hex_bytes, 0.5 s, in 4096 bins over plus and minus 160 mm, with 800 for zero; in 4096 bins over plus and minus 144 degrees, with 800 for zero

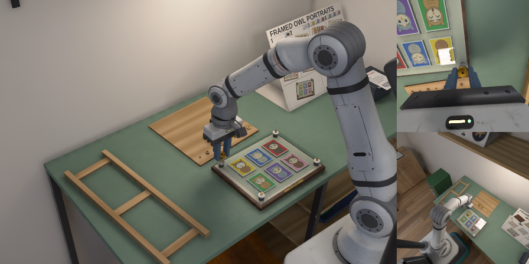R 75 960 1087, 0 100 0, -80 0 -59, 25. Base. Camera 1032, 0 63 78, 100 0 0

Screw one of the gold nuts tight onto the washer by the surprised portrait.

7E67EC884800800800E18800800800
